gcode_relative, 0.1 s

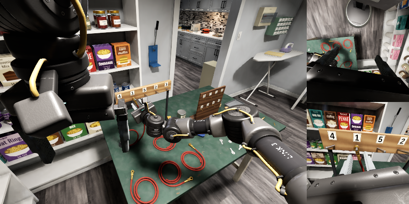R 770 -40 1134, 95 29 -8, 30 -90 30, 33. L 311 63 1365, 0 0 -100, 0 100 0, 110. Camera 138 -16 1562, 82 -15 -56, -18 -98 0

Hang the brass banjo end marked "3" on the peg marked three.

T1 G91 G1 X4.6 Y1.3 Z-0.2
